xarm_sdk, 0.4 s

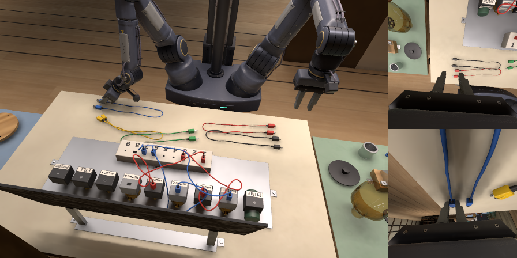R 262 -483 20, -1 -70 -71, 100 -1 -1, 14. L 412 300 252, 0 0 -100, 0 -100 0, 31. Base. Camera 1043 18 797, -65 -7 -75, -14 99 3
right.set_servo_cartesian([262.1, -483.3, 19.5, -179.6, 44.7, 89.6])
right.set_gripper_position(105)
left.set_servo_cartesian([412.0, 299.6, 252.5, -180.0, -0.1, -0.2])
left.set_gripper_position(238)
base.move(0.0, 0.0, 0.0)

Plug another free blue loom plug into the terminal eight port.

right.set_servo_cartesian([264.3, -482.1, 28.6, -179.5, 42.8, 89.6])
right.set_gripper_position(0)
